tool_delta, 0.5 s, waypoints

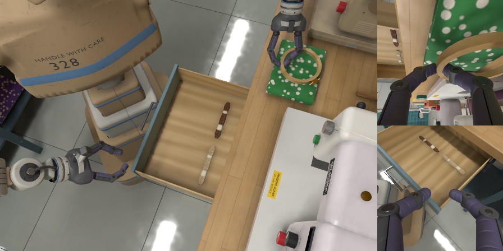R -233 799 177, 68 68 28, 40 -3 -92, 26, tips 0 -21 146, 0 21 147. L 230 823 471, -3 81 -59, 100 0 -5, 2, tips 0 9 145, 0 -9 146. Camera 1028, -6 95 32, 100 6 0

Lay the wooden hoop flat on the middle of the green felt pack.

R500500500500500500501t500500500i500500500 L503501504499500500498t500479488i500532480
